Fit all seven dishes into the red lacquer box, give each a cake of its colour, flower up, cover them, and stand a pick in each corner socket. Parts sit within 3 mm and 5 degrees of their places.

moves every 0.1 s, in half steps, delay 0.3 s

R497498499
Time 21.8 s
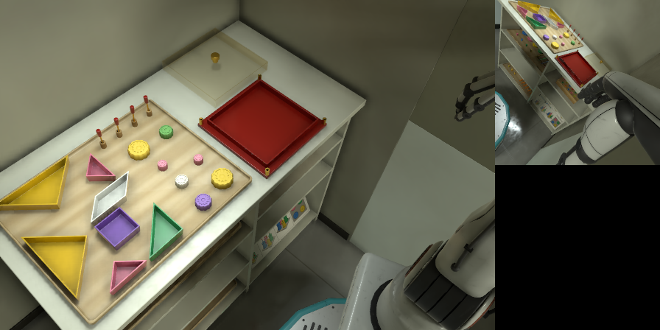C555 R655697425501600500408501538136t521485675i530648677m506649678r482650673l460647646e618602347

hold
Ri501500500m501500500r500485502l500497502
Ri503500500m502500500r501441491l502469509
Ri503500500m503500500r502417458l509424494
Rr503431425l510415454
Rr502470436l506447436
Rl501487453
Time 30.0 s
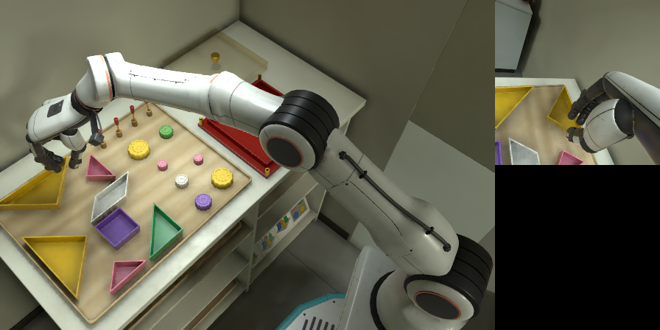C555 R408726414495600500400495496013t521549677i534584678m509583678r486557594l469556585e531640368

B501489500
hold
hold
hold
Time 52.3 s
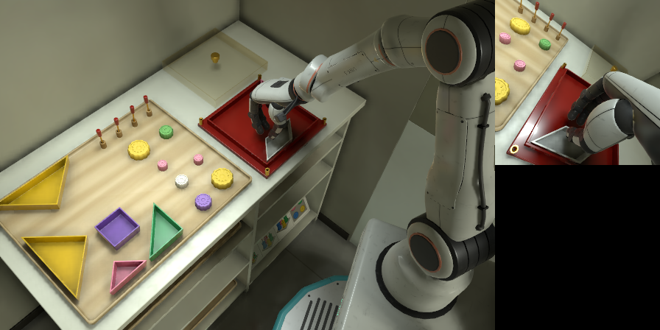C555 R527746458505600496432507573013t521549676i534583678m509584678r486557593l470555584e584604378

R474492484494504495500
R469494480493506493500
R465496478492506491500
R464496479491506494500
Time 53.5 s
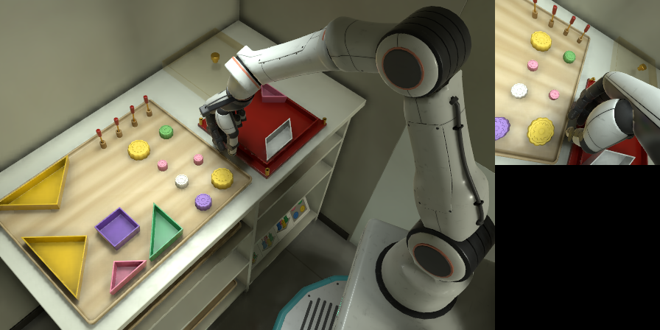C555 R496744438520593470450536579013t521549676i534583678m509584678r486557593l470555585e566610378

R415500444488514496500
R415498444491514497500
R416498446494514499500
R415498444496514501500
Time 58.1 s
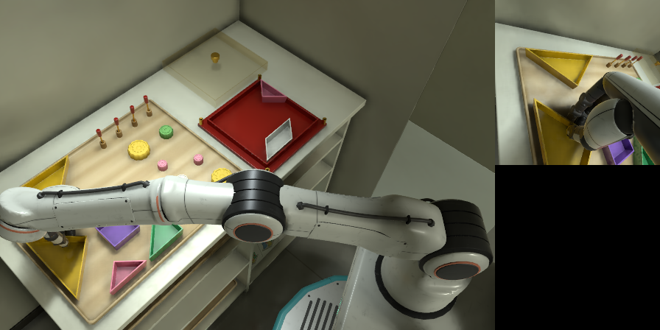C555 R406755379500599488495512599000t522553676i534574678m509575678r486557593l470555584e515667350

Rr500500496l501501496
Rr500500496
Rr500501496l500501497
Rr500501496l500501497
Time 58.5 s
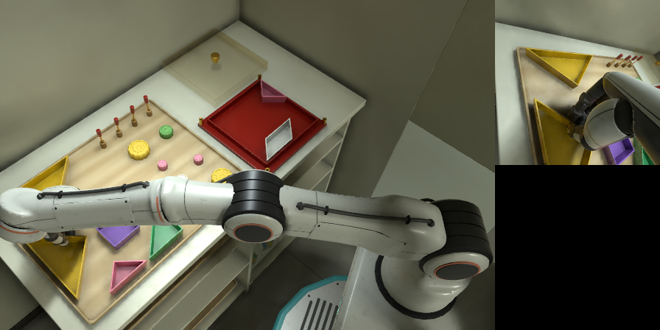C555 R406755379500599488495512599000t521555676i534574678m509574677r486557588l470556580e515667350

R503494501
R503476501r499501497l500501497
R505454504
R517438515r499502498l500501498
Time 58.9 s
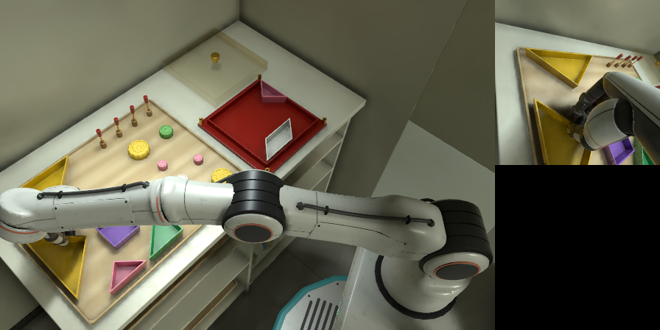C555 R406755379500599488495512599000t522555676i534574678m509574677r487558583l470557575e515667349

R535436529
R556450549
R572470562497500499500r500502499l500501499
R580486569
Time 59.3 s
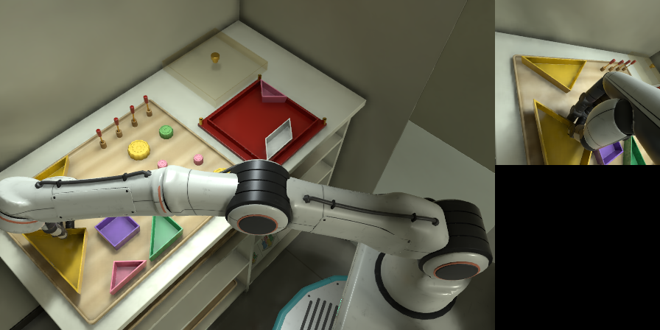C555 R408746381500599488495512599000t521555676i534574678m509574677r486559581l469559573e516661350

R581490571497500499500
R581494571
R580496569
R580496569499502498500
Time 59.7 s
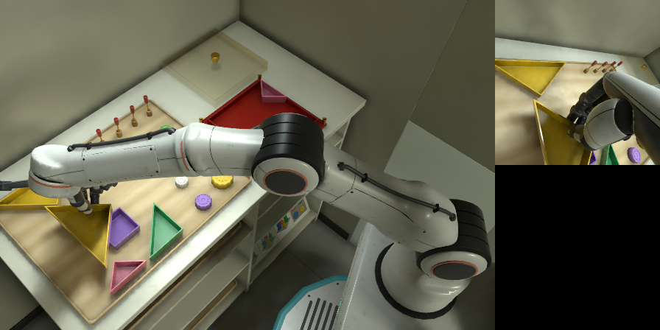C555 R425740396500599486494514599000t521555676i534573678m509574677r486561580l469560572e528636357

R580496569
R580496569499500498500
R580496569497500499500
R577496568
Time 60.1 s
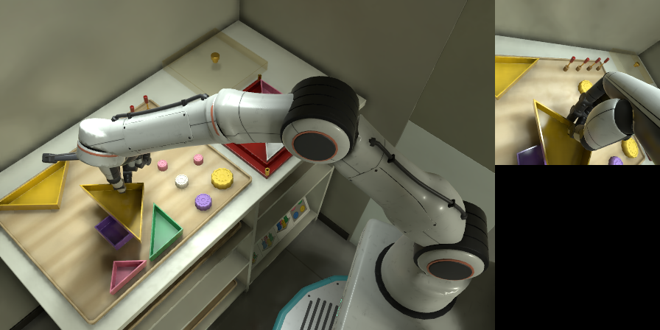C555 R442740411500599485495515599000t521555676i534573678m509574677r486561580l469560572e538625363

R577496568
R580496569
R580496569499502498500
R578496567
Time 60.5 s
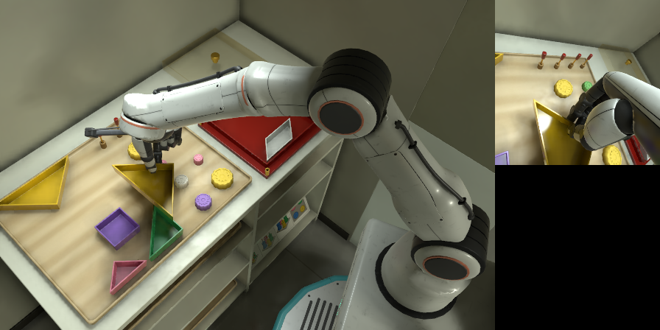C555 R458740427500599484494516599000t521555676i534573678m509574677r486561580l469560572e548618369

R577496566499500498500
R580496569
R578498567
R576496567498502501500
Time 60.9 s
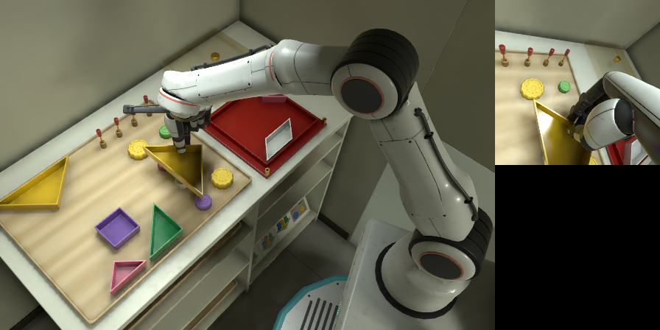C555 R473740440500599483495517598000t521555676i534573678m509574677r486561580l469560572e554615373

R578496567
R578498567
R577500566499500498500
R574500565
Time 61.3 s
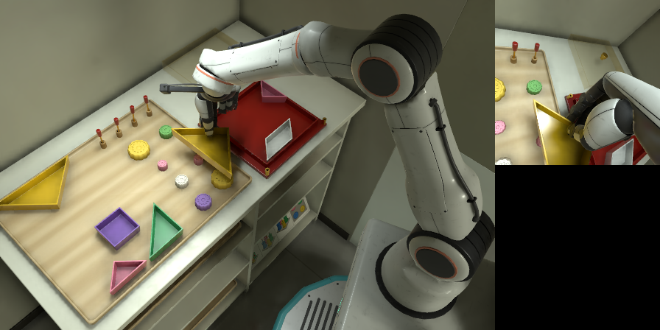C555 R492740457500598482495518598000t521555676i534573678m509574677r486561580l469560572e563612380

R569504561
R554510546
R535514529500500500500
R518510512
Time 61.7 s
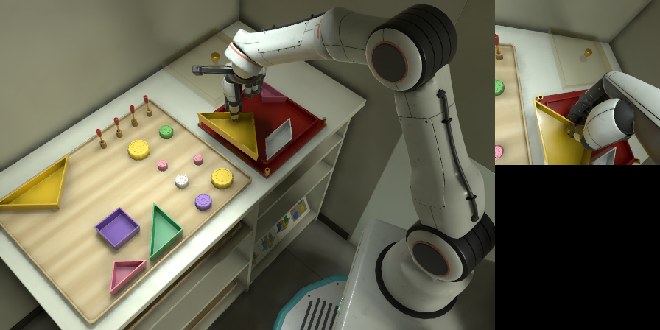C555 R508741472500598481495519598000t521555676i534573678m509574677r486561580l469560572e569612386

hold
hold
hold
hold
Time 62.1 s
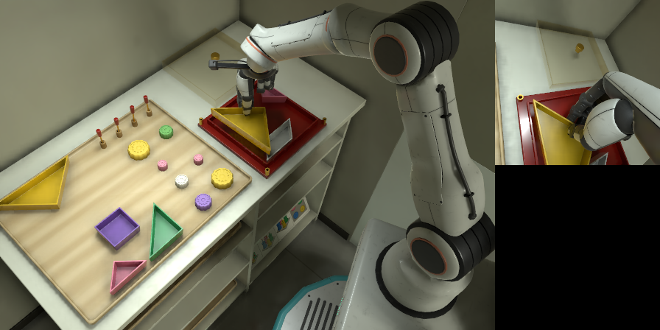C555 R513743476500598480495520598000t521555676i534573678m509574677r486561580l469560572e570614388

R499496496
R498496494
hold
hold
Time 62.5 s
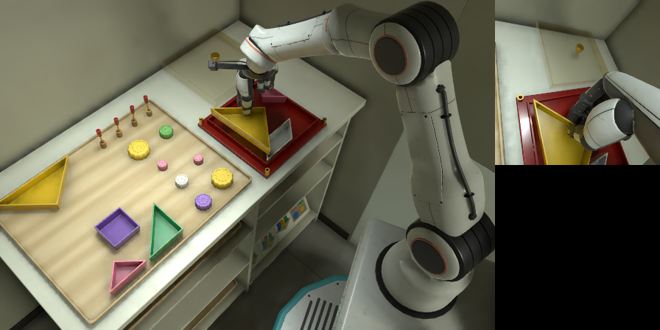C555 R513743476500598481495519598000t521555676i534573678m509574677r486561580l469560572e570613388

hold
R500510500500504500500
R500522500500506500500
R499528498500504500500
R501526497
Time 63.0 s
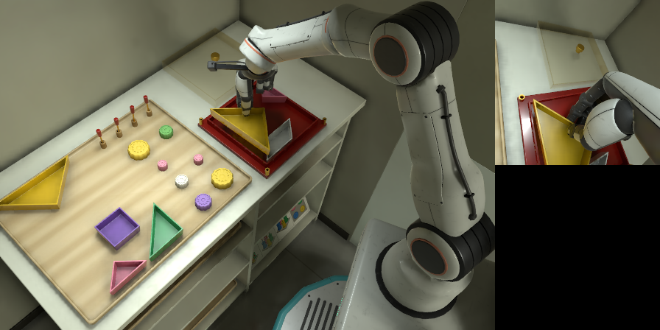C555 R512743475500598481495519598000t521555676i534573678m509574677r486561580l469560572e569614388

R502522499
R502520499
R502516499
R503510498
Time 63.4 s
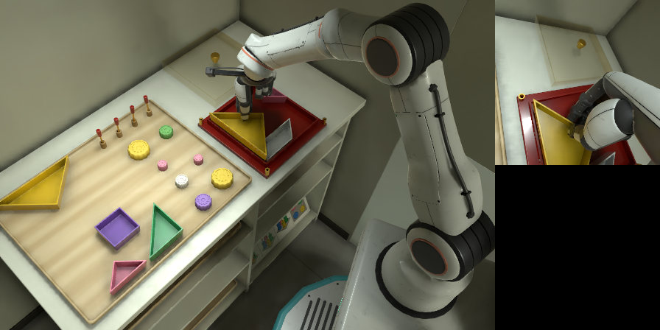C555 R512749475500598481498519598000t521555676i534573678m509574677r486561580l469560572e568616390

R503506498
Ri497487495m498489495
hold
hold
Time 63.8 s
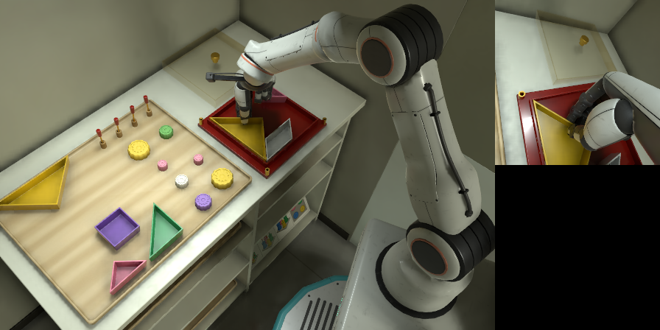C555 R512753476500598481498519598000t521555676i533573678m509574677r486561580l469560572e566617392

Rt502515495i498494497m500494497
Rt501500500i499500500m501500500
Rt500499500i500501500m501501500
Rt500499500i500502500m500502500
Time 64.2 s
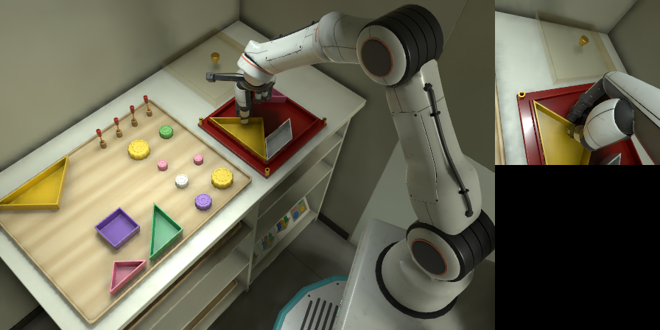C555 R512753476500598482498518598000t521555676i534573678m508574677r486561580l469560572e566617392

Rt500499500i500502500m500502500
Rt500498500i500503500m500503500
Rt500495500i500509500m500507500r500497504l501498505
Rt500496500i500507500r500496505l500498504
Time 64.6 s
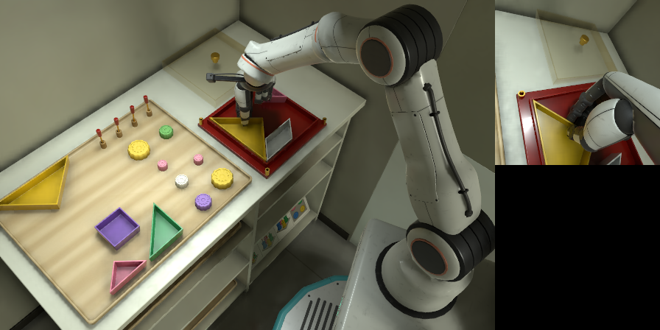C555 R512753476500598481498519598002t521552676i534575678m509576677r486561580l469560572e566618392

Rt500499500i500505500m500505501r500498509l501497508
Rr500500506l500499505
R501486497r500500504l500500504
R498464497r500500503l501500502
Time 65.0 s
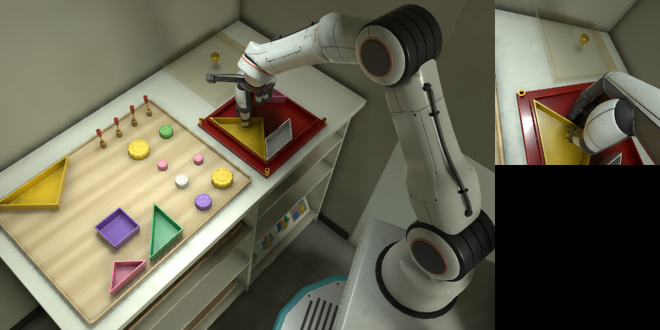C555 R512754475500598481498519598014t521548676i534583678m509583677r486557586l469557577e566618392

R479450488502492499500r500500503l501500502
R448452470500480500500r500500503l501500502
R422466457500470500500r500500502l500500502
R411482452500464500500r500499502l500499502
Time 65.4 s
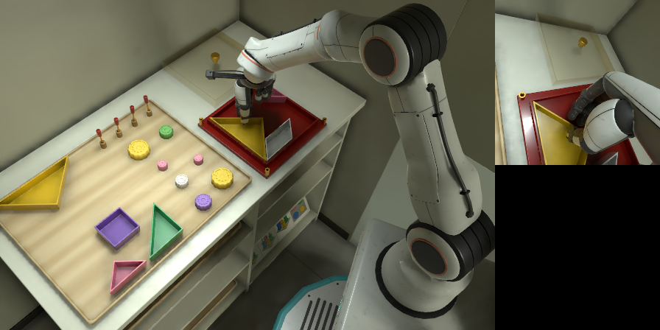C555 R511749475500598482497518598013t521549676i534583678m509584678r486558590l469557581e567616391

R407494450500462500500
R410498451498464501500l501499501
R410498451499464503500
R410498451502464503500
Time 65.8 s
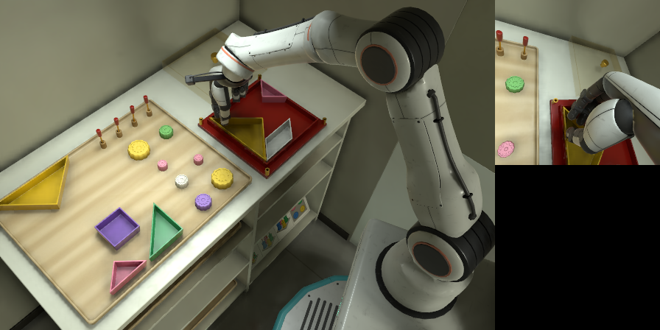C555 R492743465506598483471518594013t521549676i534583678m509584678r486557594l469556584e563615385

R410498451503464505500
R410496451502464506500
R411498450502464506500
R410498451505466507500
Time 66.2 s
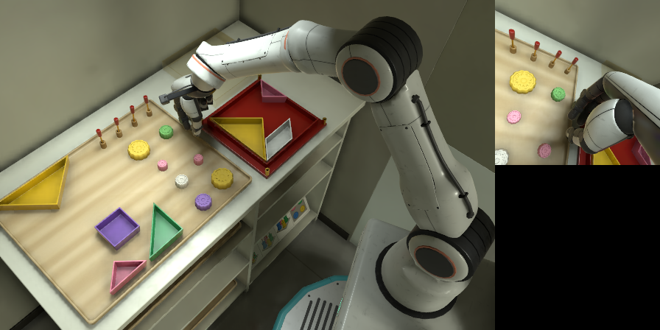C555 R472743454510599487447517583013t521549676i534583678m509584678r486557594l470555585e556618383

R413498451506466508500
R415498452505466511500
R416498453506466513500
R416498453506466513500
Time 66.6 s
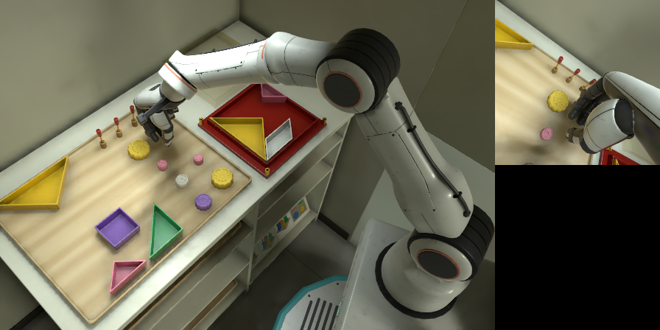C555 R452743443510599493426513566013t521549676i534583678m509584678r486557594l470555585e549623381

R418500452505466514500
R419498454504466517500
R423498456505468518500
R424498458504470519500
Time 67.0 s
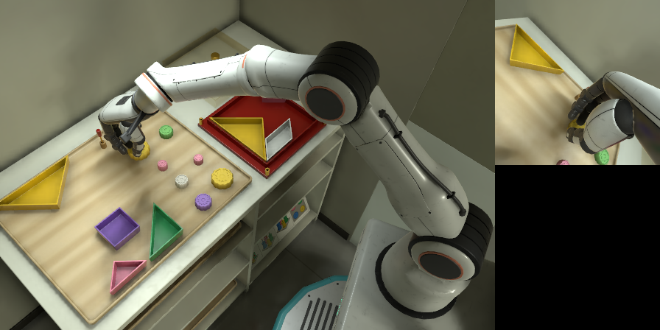C555 R434743433504600500411504545013t521549676i534583678m509584678r486557594l470555585e542628379

R423498459502468520500
R423498459502468520500
R425502462502470520500
R427504461500470522500
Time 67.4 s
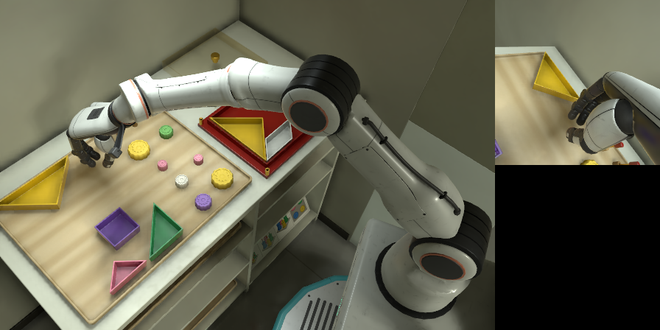C555 R416743424493600503403492521013t521549676i534583678m509584678r486557594l470555585e537634378

R436510467498474518500
R454514479497482514500
R475514488498490511500
R491506497
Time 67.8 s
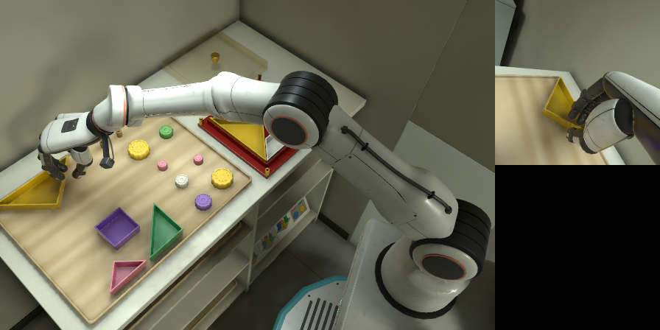C555 R400744415481598502402481499013t521549676i534583678m509584678r486557594l470555585e530644379

hold
hold
hold
hold
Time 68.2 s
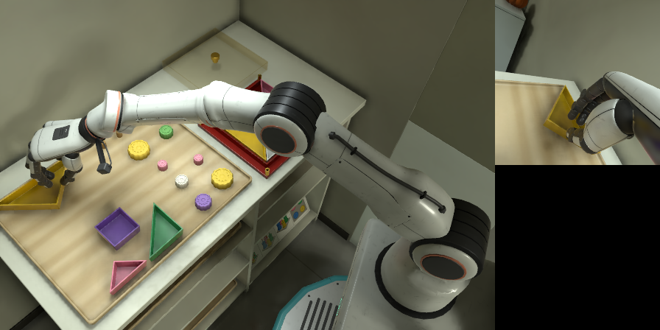C555 R396746413477597500403477495013t521549676i534583678m509584678r486557594l470555585e528648380

hold
R502500503
hold
R504498502
hold
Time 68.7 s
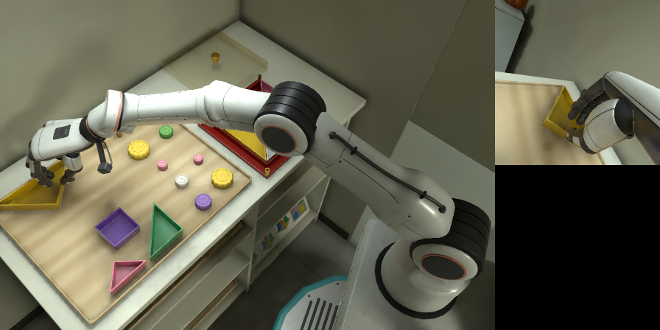C555 R396746413476597500403476495013t521549676i534583678m509584678r486557594l470555585e528648380

hold
R502516496
R503532493502498499500
R504540495
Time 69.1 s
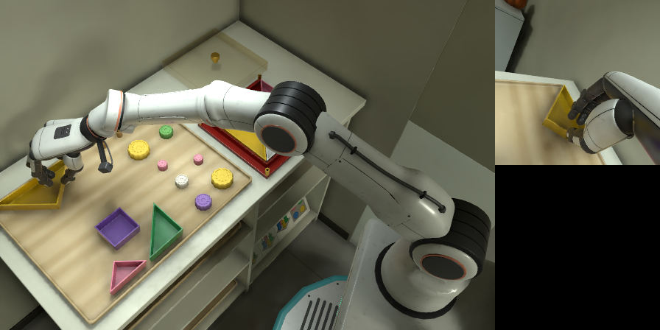C555 R396746414476597500403476495013t521549676i534583678m509584678r486557594l470555585e529648381

R504532499500500500500
R503518501
hold
hold
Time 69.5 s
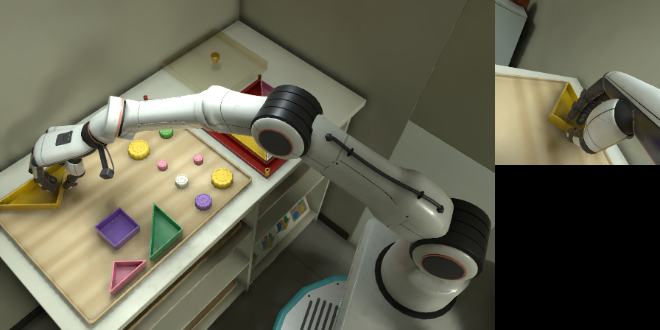C555 R397753413477597500403477494013t521549676i534583678m509584678r486557594l470555585e527652381

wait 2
Rt500502500i500498500m500497500
Rt500504500i500496500m500495500
Ri500496500
Rt500504500i500495500m500495500
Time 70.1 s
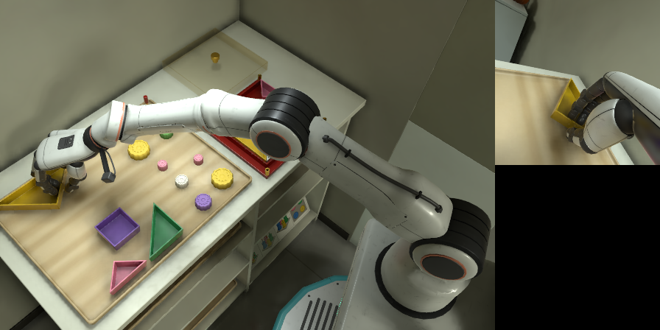C555 R397755413477597500403477494012t521549676i534583678m509583678r486557594l470555585e527652381

Rt500504500i500495500m500495500
Ri500495500m500495500
Rt500501501i500499500m500501500
Rt501510497i499495498m500495497r500500498l500500498
